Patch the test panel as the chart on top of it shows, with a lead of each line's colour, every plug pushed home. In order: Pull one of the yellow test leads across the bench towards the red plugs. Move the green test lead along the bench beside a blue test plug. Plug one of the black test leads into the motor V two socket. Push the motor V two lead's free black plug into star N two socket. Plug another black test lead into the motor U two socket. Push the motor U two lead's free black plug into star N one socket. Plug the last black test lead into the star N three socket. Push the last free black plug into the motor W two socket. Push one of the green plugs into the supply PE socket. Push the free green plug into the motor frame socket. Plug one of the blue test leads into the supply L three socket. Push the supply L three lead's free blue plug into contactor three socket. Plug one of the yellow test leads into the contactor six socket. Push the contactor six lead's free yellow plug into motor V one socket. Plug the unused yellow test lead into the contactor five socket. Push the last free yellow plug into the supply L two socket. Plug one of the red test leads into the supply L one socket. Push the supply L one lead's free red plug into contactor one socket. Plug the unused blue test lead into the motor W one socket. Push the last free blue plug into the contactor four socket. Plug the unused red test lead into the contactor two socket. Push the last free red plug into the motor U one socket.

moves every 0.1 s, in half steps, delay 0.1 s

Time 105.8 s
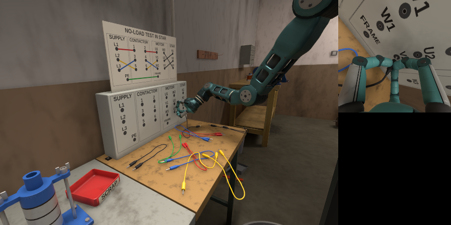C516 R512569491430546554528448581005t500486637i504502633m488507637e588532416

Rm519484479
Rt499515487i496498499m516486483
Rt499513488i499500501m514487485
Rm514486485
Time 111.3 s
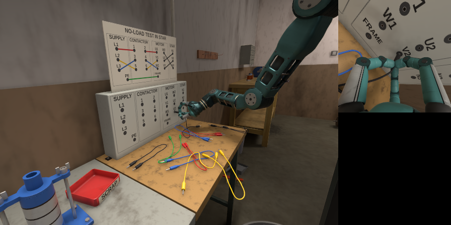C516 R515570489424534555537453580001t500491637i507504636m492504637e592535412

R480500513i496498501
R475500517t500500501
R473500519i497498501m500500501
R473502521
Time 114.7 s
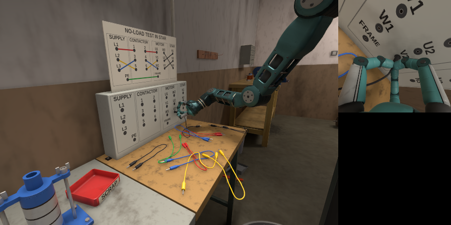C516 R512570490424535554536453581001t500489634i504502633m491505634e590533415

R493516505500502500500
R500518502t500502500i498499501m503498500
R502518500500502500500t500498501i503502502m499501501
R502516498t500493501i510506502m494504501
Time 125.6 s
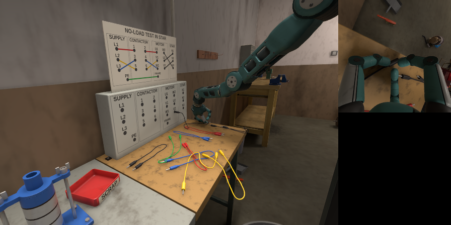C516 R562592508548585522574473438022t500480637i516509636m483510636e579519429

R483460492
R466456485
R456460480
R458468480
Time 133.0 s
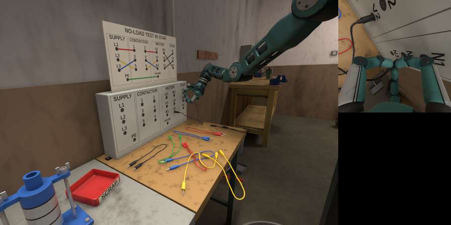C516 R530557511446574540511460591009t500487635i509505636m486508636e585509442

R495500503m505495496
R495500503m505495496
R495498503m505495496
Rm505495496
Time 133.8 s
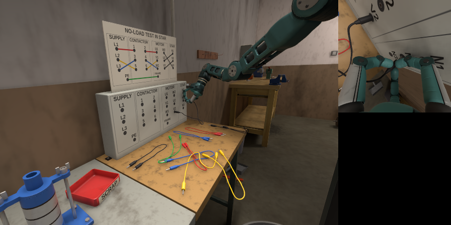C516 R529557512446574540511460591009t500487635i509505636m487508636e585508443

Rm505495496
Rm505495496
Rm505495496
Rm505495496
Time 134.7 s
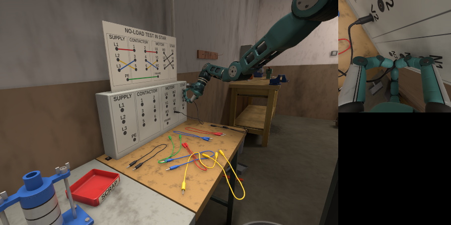C516 R529556512446574540512460591009t500487635i509505636m487508636e585508442

R498498500m505495496
R496500501m505495496
Rm505495496
R495500503i500499500m505495496
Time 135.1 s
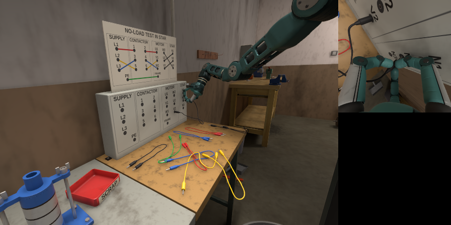C516 R529556512446574540512460591009t500487635i509505635m487508636e585508443

Rm505495496
Rm505495496
R500500500t500502499i499499499m504497497
Rt500503499m504496497
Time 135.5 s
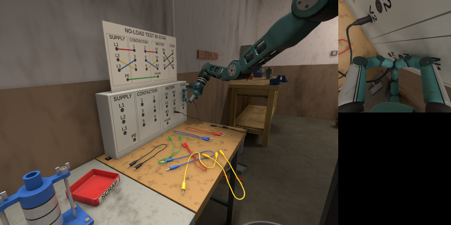C516 R529556512446574540511460591009t500487635i509505635m487508636e584507443

Rm504496497
Rt500502499m503497498
Rm503497498
Rm503497498
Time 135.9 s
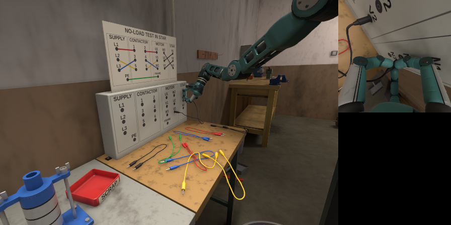C516 R528556512446574540511460591008t500487636i508504634m487508636e584507443

R500500500502500502500t500504497i497498498m506495495
R500502502505498507500t500506496i494497496m508493494
R500502502510498514500t500507495m509493492
R500500500515500520500t500509494i494497496m511491491
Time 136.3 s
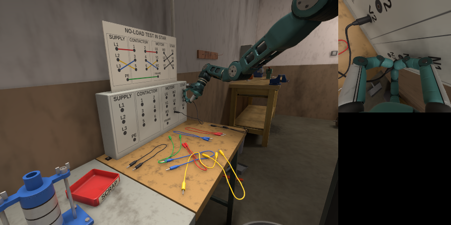C516 R528556512443571541512458590006t500487636i505503632m487508636e585508443

R500500498519500527500t500510492i494497496m513490488
R500500498520500529500i495497498m514490488
R502500500521500527500i496498499m514490488
R500500500517500525500m514489488
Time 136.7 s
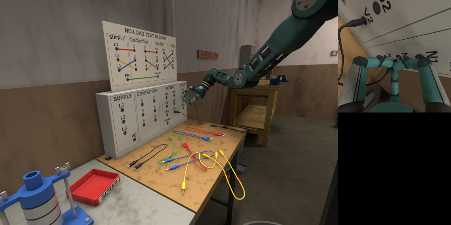C516 R528556512432554549521450584005t500487636i504502631m486508636e590517437

R500498500509500511500t500511492m514489487
R498498502498500498500m514489487
R498500502495500491500t500511491i496497497m515488485
Rt500513490i494496496m517487484
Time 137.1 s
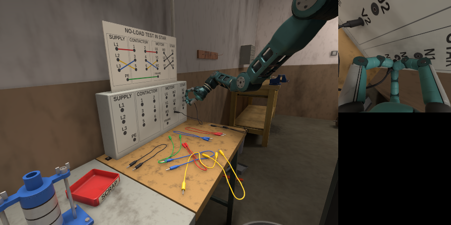C516 R528555513429549551523448582005t500487636i504502632m486508637e592520434

Rt500514488i492496494m518486481
Rt500512490i496498498m515488485
Rt500511491i498499500m514488486
Rm514488486
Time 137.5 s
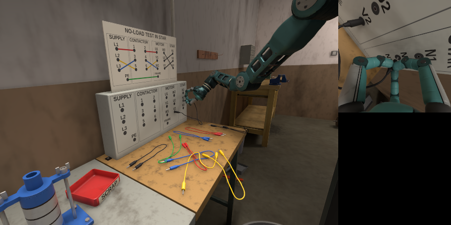C516 R528556513430550551523448582005t500488636i504502631m486508637e591520434

Rm514488486
Rm514488486
R498498500t499513489i495497497m517486482
R498498498m517486481
R496498497t499514488m518486481
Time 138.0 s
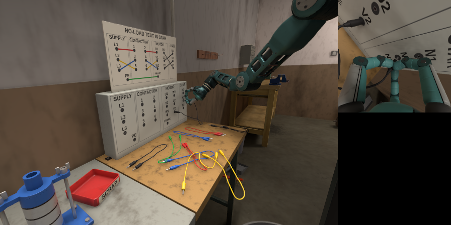C516 R528555513430550551523448582005t500488636i504502632m486508637e591520434

Ri494497497m518486481
Rt499515486i493496496m520485478
R496500501t499517484i491495494m522484475
R495500503t499519483i489493492m524483472
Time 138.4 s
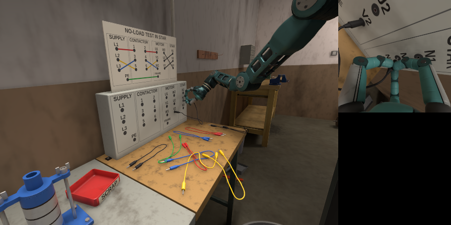C516 R528555512430550551523448582005t500488636i504502632m486508636e591520434

R495500503t499519483i489494493m524483473
R493500505t499519483m524483472
R493498507m524482472
R491498507i490494494m524482472
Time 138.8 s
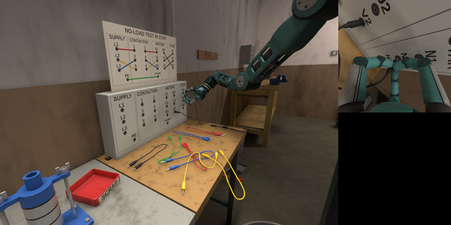C516 R527556513430550551523448582005t500488636i504502632m486508636e591519435

R493498505t499519482m524482471
R494498503t499519482m524482471
Rt499519482i490495495m524482471
Rt499519482m524482471
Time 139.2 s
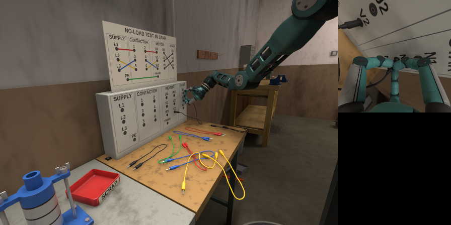C516 R527556513430550551523448582005t500488636i504502632m486508637e590518435

Rt499519482m524482471
Rt499519482m524482471
Rt499519482i491495496m524482471
Rm524482470
R500500500t499519481m524482470
Rm524482470
Rt499519481i492496497m524482470
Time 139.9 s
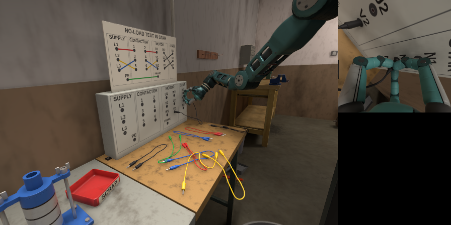C516 R527555513430550551523448582005t500488636i504502632m486508637e590518435

Rt499519481m524482469
R498500500t499519481m524482469
Rt500511491i496498499m514489486
R498498502t500499500i499500500m501500500
Ri501500500m499500500
Rt500498500i502501500m498501500
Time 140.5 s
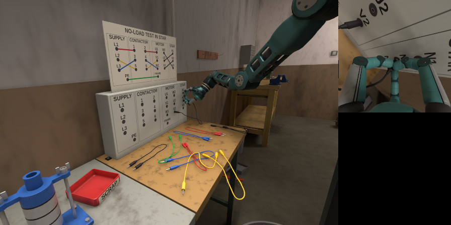C516 R527555513430550551523448582005t500487636i504502632m486508637e590518435

Rt500498500m498501500
R500500500498500500500t500497500i503502500m497502500
Rt500496500i508504502
Ri508505504m499500500
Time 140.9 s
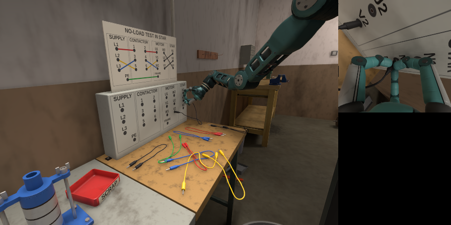C516 R526555514430550551523448582011t500484636i506504632m483510637e590518436

Ri507504504m501499500
Ri504503503
R500502498502500502500
R502502498501502504500i502501501
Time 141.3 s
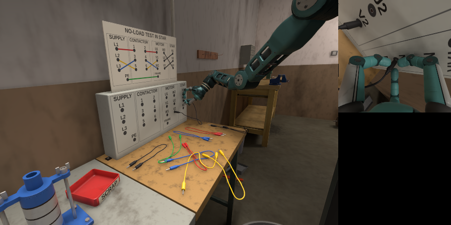C516 R526555513430550551523448582019t500482636i515508636m484509637e590518436

R511506493500504512500
R520508489501506522500
R524514485502506527500t500505500i496498500m505497500
R522508489503506525500
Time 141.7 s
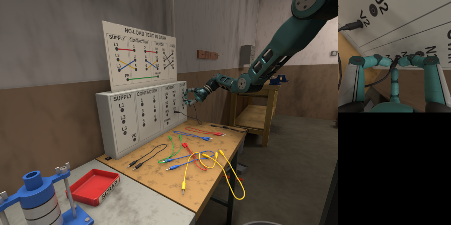C516 R529557512426542553531450581019t500482636i516509636m484509637e593522433

R515506492502504516500t500505500i496497500
Rt500504500i496497500m505497499
Rt500504500i496497500m505497500
Rt500504500i496497500
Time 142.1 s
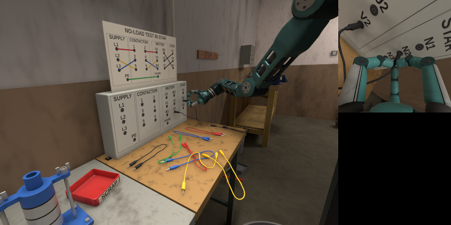C516 R531557511424534555537453580005t500489636i510506637m491505636e597526429

R498500502t500504500i495497500m504497500
R494500503t500504500i495497500m505497500
R489500509t500500499i495497500
R484500512t500499500i494497499m506497499
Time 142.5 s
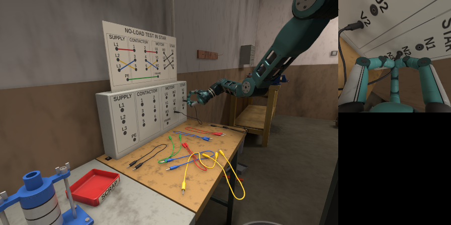C516 R531557511424534555537453580000t500491637i506503638m493504638e596525429

R480500515t500501500i497498499m502499499
R476500515t500508496i491495492m511494491
R472502516t500514489i483490482m519489481
R474504517t500519484i477487474m525486473
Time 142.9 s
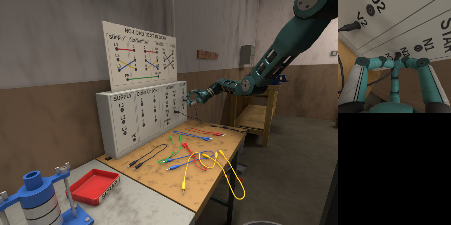C516 R530557512424534556537453580000t500491636i505503636m493504637e595524431

R478502515500500500500t500517486i478487476m524486476
R478502515i478487477
Ri478487479m523487479
hold
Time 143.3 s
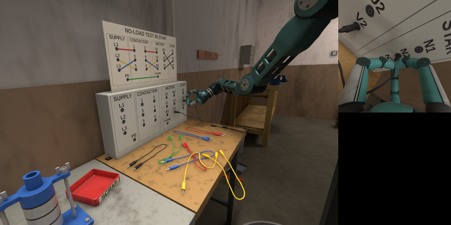C516 R529557512424534556538453580000t500493634i505503634m494503634e595523431

hold
hold
R493502505
R505502497t500516488
R507504493t500509492i485492486m515491486
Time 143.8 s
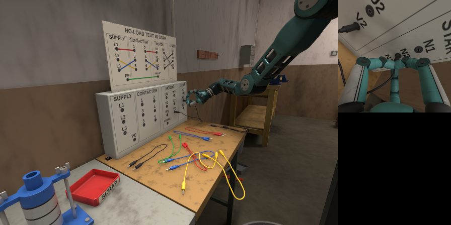C516 R529557512424533556538453580000t500493635i505503635m494503635e595524431

R509502493t500497498i500500496m500500496
R507500493t500488502i511507501m489506501
R509500493t500486502i513508502m487507502
R511500493t500489502i513508502m487507502
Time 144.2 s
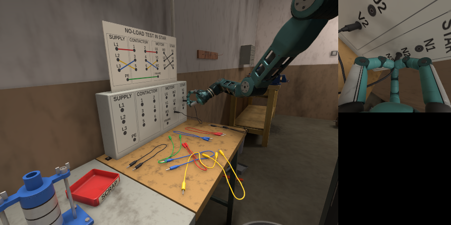C516 R530557511424534555537453580009t500486635i510506635m489506635e596526429

R511498495t500496500i506503501m495503501
R512490489
R519482482498500498500t500501500i499499500
R527468479493500491500
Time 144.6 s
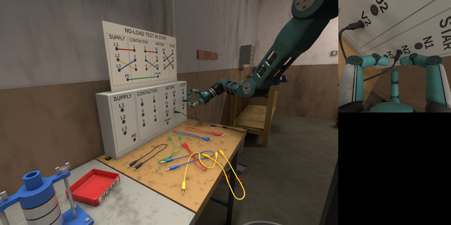C516 R533556509424534555537453580026t500479636i519511637m481511636e598528426

R534460476488500482500
R534456474485500478500
R532460476483500477500
R520474487488500486500
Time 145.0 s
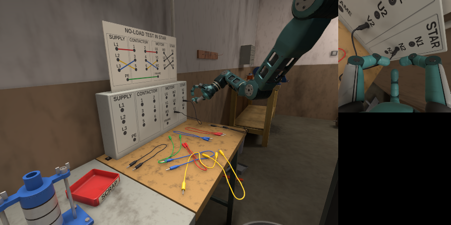C516 R540548504429548552532456584025t500479637i518510636m482511636e599528426

hold
hold
hold
hold
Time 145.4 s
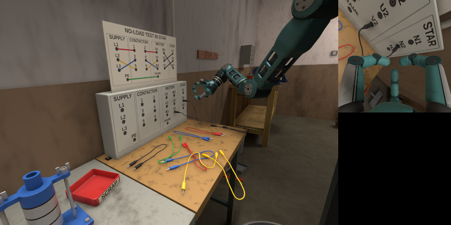C516 R542547503431553550530458586025t500479637i518510636m482511636e599527427

R499490480500504502500
R494480455498510502500
R474482422488516502500
R451488400475520503500
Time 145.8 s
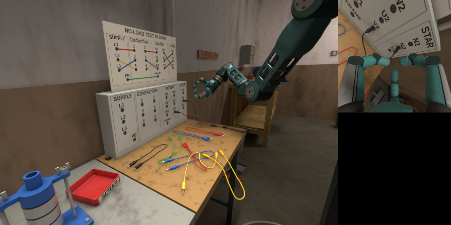C516 R541544497433553553535459585025t500479637i518510636m482511636e599530423

R436498390467516502500
R432504392464512499500
R432508396460506495500
R429510397459502492500
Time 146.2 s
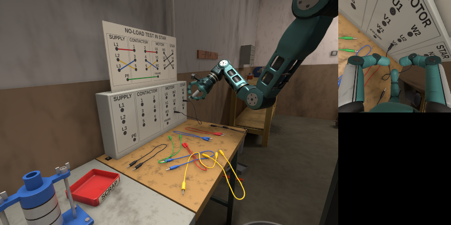C516 R529544475439564546544479587025t500479637i518510636m482511636e595536412

R427512399459500490500
R427512401459498488500
R427512401460494484500
R427514401462492483500
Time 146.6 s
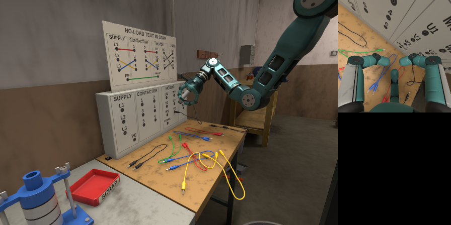C516 R512547451446581522543504590025t500479637i518510636m482511636e584535409

R426516403463490479500
R426516403463488477500
R426516403463492479500
R425518403464498485500
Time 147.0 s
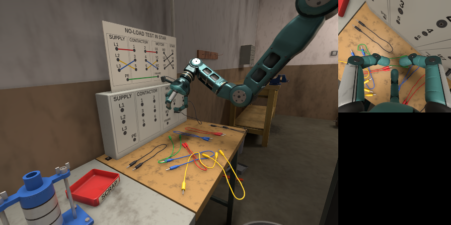C516 R497551430459591496539521590025t500479637i518510636m482511636e572530408

R425520403463504489500
R426520403463506489500
R426522403461506491500
R428524407461506491500
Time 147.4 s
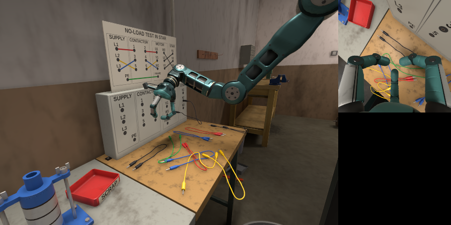C516 R482555409467590473544540580025t500479637i518510636m482511636e563526405

R441526427467506493500
R458522450475506494500
R479514475486504498500
hold
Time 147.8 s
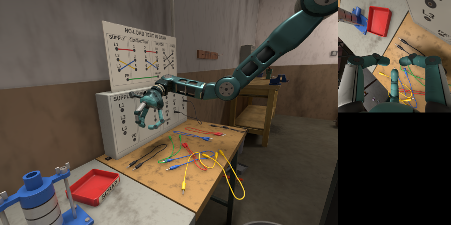C516 R473559397471586458549552570025t500479637i518510636m482511636e557522403

hold
hold
hold
hold
R500504502
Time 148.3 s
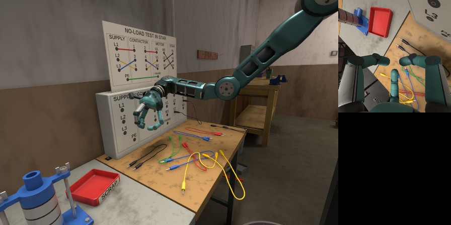C516 R473560397470585457549552570025t500479637i518510636m482511636e557522403

R500516500e502516500
R500532500e502534500
R500548500e502546500
R500556500e502546500
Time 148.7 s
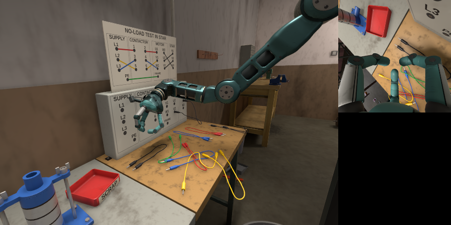C516 R473564397470585457549552570025t500479637i518510636m482511636e557525403

R500550500e502544500
R500544500e500544500
R500542500e500544500
R500544500e500544500
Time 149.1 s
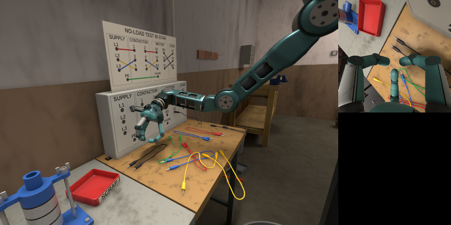C516 R473575397470585457549552570025t500479637i518510636m482511636e557534403

R500540500e502544500
R500526500e500542500
R500510500
hold
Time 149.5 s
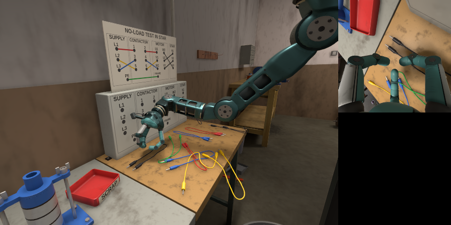C516 R473582397470585457549552570025t500479637i518510636m482511636e557545403

hold
hold
hold
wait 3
R492518487498498500500
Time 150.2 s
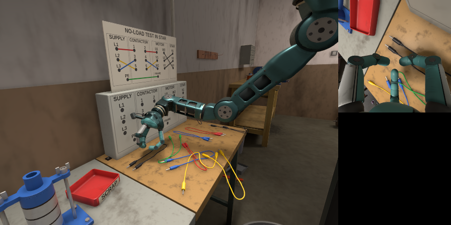C516 R473581397470585457549552570025t500479637i518510636m482511636e557544403

R481538473498496502500
R474548466500494502500
R476546468500494500500
R485536480
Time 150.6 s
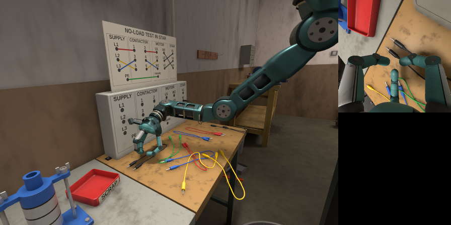C516 R470588393470585456547553571025t500479637i518510636m482511636e554542402

R493528489500498500500
R495516491
R492508487
R490504486
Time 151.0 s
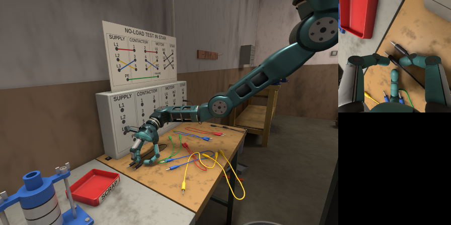C516 R467594389472585455545553571025t500479637i518510636m482511636e550539402

R491504489
R497508494
R500510498t500503500i498499500m502499500
R500512500t500505500i496498500m504498500
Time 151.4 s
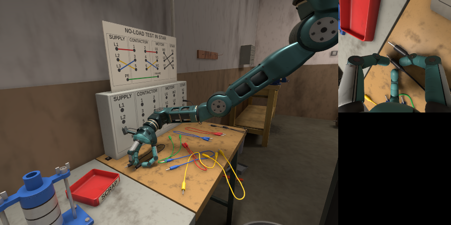C516 R466595387472585455545553572025t500479637i518510636m482511636e549538401

R500512500i496498500
R502512498t500504500i496498500m504498500
Rt500504500i496498500m504498500
Rt500504500
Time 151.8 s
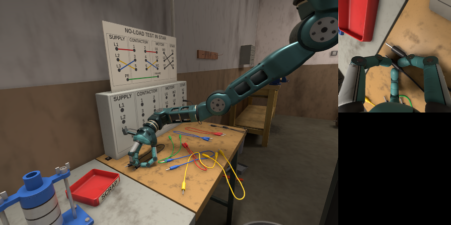C516 R465595387471585455545553572016t500484637i514508636m485508636e548536402

Rt500502500i496498501m504498501
Rt500501499i498499499m502499499
Rt500503498i495497497m505497497
Rt500504498i494496496m506497496
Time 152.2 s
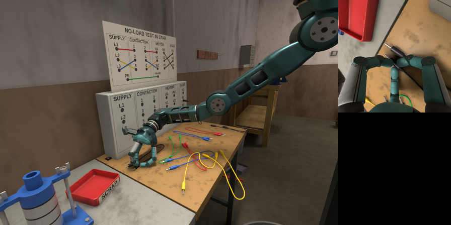C516 R465595388471585456545553572011t500487636i512507637m487507637e548536401

Rt500504498i493496495m507496495
R503508496
R503502496t500502499i492495495m508496495
R503494496
